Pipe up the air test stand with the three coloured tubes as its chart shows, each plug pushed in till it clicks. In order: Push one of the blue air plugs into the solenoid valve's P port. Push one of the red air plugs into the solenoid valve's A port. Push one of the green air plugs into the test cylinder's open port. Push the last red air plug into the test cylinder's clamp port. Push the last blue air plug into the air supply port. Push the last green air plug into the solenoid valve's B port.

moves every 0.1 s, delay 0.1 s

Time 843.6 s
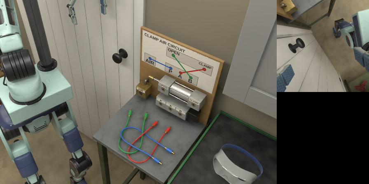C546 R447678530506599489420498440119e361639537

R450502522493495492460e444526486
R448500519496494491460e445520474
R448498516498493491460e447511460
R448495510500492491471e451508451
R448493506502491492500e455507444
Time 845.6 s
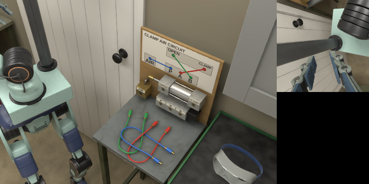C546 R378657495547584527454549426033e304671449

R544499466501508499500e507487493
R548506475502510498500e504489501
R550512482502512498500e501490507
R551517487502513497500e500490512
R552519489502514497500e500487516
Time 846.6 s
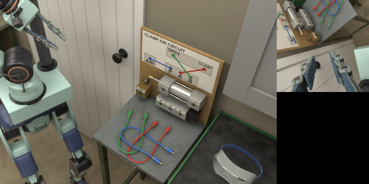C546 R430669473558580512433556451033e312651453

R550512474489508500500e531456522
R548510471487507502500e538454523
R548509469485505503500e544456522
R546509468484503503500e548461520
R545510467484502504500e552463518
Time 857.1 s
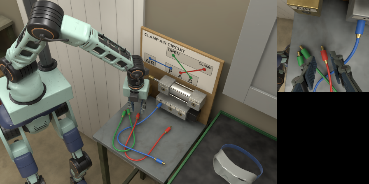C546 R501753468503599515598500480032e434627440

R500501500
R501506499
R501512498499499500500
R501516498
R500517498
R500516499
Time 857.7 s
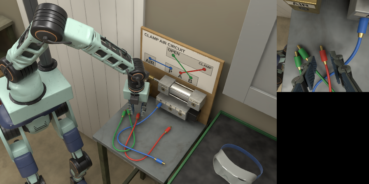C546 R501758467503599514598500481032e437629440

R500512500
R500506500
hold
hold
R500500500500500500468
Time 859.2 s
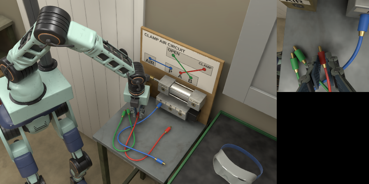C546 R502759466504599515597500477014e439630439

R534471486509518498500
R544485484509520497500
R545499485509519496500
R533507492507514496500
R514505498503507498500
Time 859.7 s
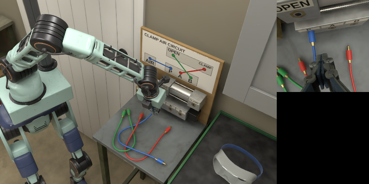C546 R522749459516595527585500447000e437633433

R503501501
hold
R500500500500500500521
R493499502499497501500
R481498506497493502500
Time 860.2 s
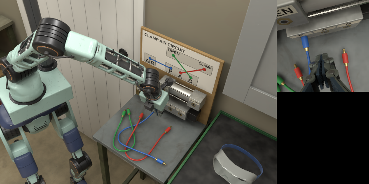C546 R523750459518594528583501444004e439635432

R469497510495488502500
R462497513493485503500
R465501512493486503500
R475507509495489502500
R487508504498493501500
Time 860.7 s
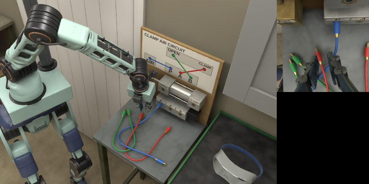C546 R507750465508598520593499464021e434628437

hold
R499501501500500501500
R500500500
hold
R500504500
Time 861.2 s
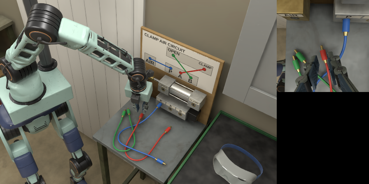C546 R505751466507598520595500468021e434627438

R500510501499499500500
R500516501498499501500
R501519500498499501500
R501518500
R500514500
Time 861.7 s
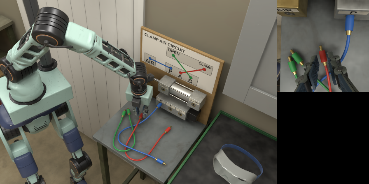C546 R505759466505598518595500469021e438630438

R499509500
hold
hold
R500500500500500500479
R500500500
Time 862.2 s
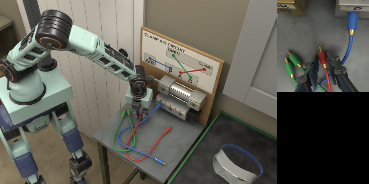C546 R505762466505598517595500469021e440632438

hold
hold
hold
hold
hold
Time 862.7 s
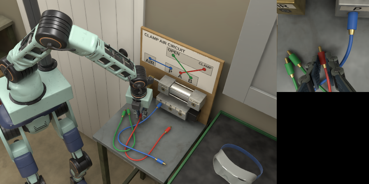C546 R505762466505598517595500469014e440632438

hold
R502486499501503499500
R505471497503506499500
R515465493505510498500
R528470488506513497500
R537488485507514497500
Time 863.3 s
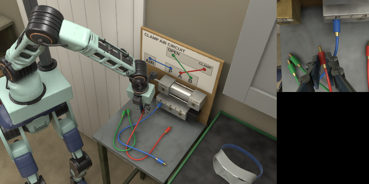C546 R509750464510597521591499458014e435628437

R541505486507514497500
R535513494505512497500
R525511502503509497500
R512506504501505497500
hold
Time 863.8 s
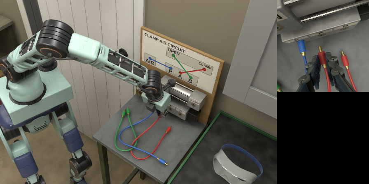C546 R527752460520594528580501440014e441636432

R500500500
hold
R501500500
R504500501
R508500503
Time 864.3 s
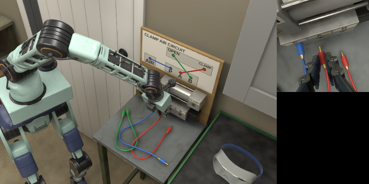C546 R527752460521594527580500440014e441637432

R509500504
R507500504
R505500504
R503500504
R504500505
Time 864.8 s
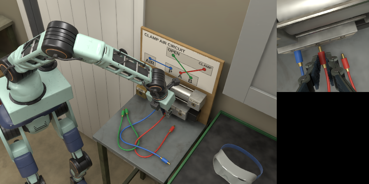C546 R531753462521594527580500440014e444638433

R505500507
R506499509502500499500
R508497512503500498500
R509496513503500498500
R510496515
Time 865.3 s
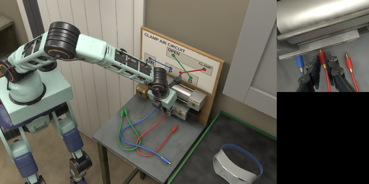C546 R533753465521594528580500440014e445639434

R510496515
hold
hold
hold
R506497508502500498500
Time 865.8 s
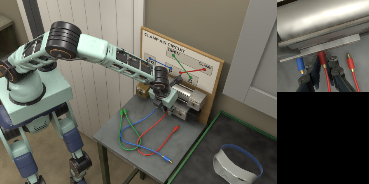C546 R533753466520594528580501440014e446640435

R503498505501500498500
R501499502500500499500
R499500499500500500500
R499501499500500500500
hold
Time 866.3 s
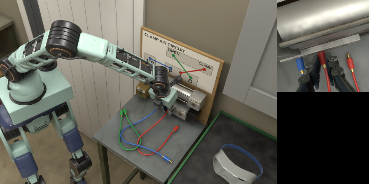C546 R533752466521594527580500440014e446639435

hold
R500500500500500500518
R500500500
hold
R500500501
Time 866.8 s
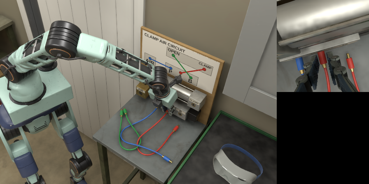C546 R533753465521594528580500440026e446639435

hold
hold
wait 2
R495487497499496500488
R487476494499491501500
R472480495498485501500
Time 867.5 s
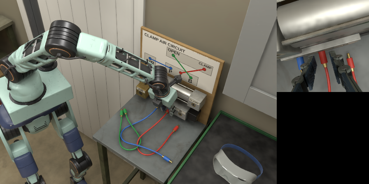C546 R533751465520594527581500442030e445638435

R458492500498479501500
R452500508497476501500
R451504514497475501500
R453506520497476501500
R454506523497476501500
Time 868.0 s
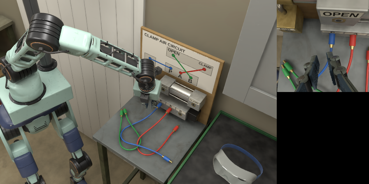C546 R511746467508596528597499476020e434631432

R456506524496477501500
R458507523497477501500
R467511519498481501500
R478513512498487501500
R490509506499494500500
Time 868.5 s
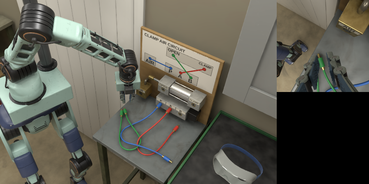C546 R489750479496597523598499518020e430626436

hold
hold
hold
R499509505
R497519509499499500500
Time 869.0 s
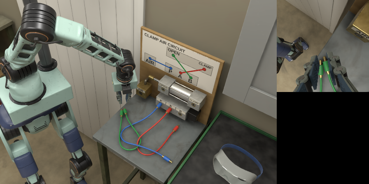C546 R486753480495597522597500523020e430626436

R498522508
R499520504499500500500
R500514499
R502508495
R503504490
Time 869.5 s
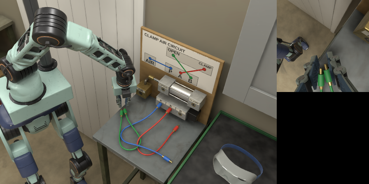C546 R485763483495598521597500524020e437630438

R504501485
R504499483
R504499483
R503500487
R502500492
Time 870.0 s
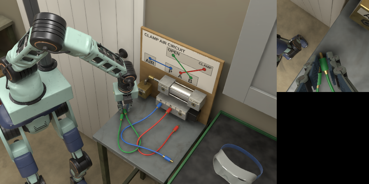C546 R487763475495598521597500523020e436632433

R501500496
hold
hold
R500500500500500500480
hold
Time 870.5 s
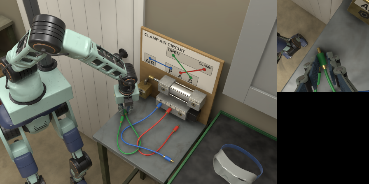C546 R488764473495598521597500523020e436632432

hold
hold
hold
hold
hold
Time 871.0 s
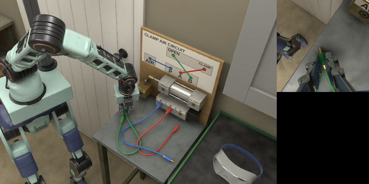C546 R488763473495598521597500523014e436632432

hold
R502485499501505500500
R507470497502512501500
R517461493503520501500
R527460491505527501500
R534463490505529500500
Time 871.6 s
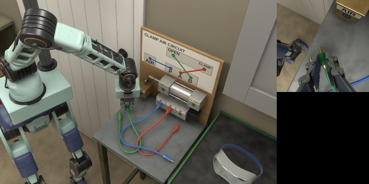C546 R491753472499597524600500506014e430627433

R538465489505530499500
R539466489505530499500
R539467491505529498500
R533474498504523498500
R525483504502517498500
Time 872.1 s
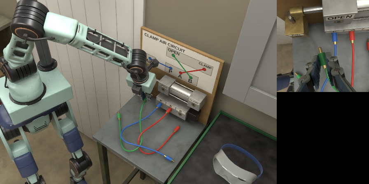C546 R511733466515594530588501452014e425623437

R514492504501509498500
R505497501500503499500
R500500500
hold
hold
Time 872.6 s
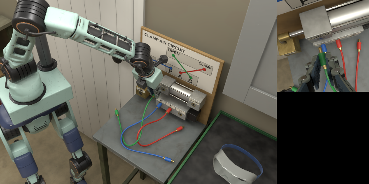C546 R518728468522593528579500439014e426622440

hold
hold
R505500501
R509501502
R510501503
R507500504
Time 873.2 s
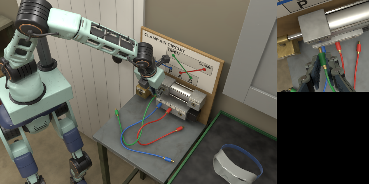C546 R521729468522593529579500439014e427623439

R505499505
R504500504
R504500505
R505500506
R507498510502500499500
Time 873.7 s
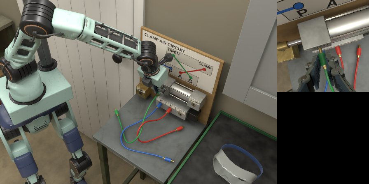C546 R523729470522593528579500439014e430624440

R510497514503500498500
R510497514503500498500
R510496514
R509496513502500497500
hold
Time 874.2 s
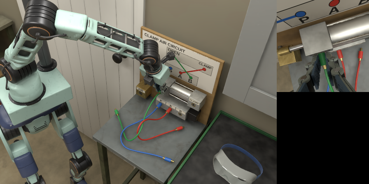C546 R525728473521593529579501439014e432625441

hold
R506498509502500498500
R504499505501500498500
R501500502500500499500
R499501499499500500500
R499501499
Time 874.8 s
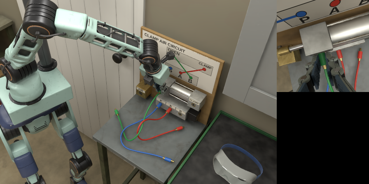C546 R525728473522593529579500439014e432625441

hold
hold
R500501500500500501518
R500501501
R501500501500500500500
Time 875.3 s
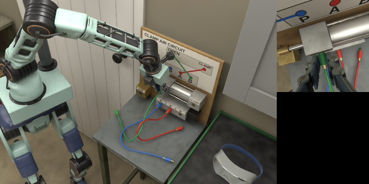C546 R525729472521593529579500439021e432625441

hold
hold
hold
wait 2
R497488494500501500494
R496479486499504500500
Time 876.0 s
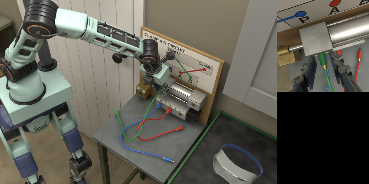C546 R525728473522593529579500439032e432625441

R500485474499508501500
R508500464499511502500
R517518467499512502500
R523530477499512502500
R526537486499513502500
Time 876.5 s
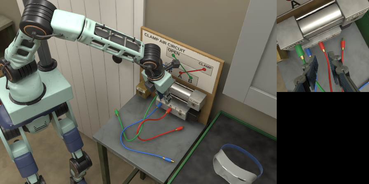C546 R529727458524594523567501426026e430624440

R527539489499513502500
R525539490499513502500
R524538491499512501500
R518534494499510501500
R510526497499507501500
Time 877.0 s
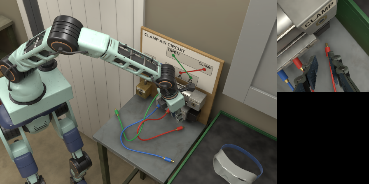C546 R542748452524596516549502413026e447638439

R504514499
R502503499499501499500
R500500499
hold
R500501501
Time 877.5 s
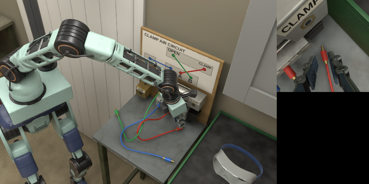C546 R544753451525596514544502410026e451642440

R500506500
R500512500500499501500
R501516500
R501517500499499501500
R500515500
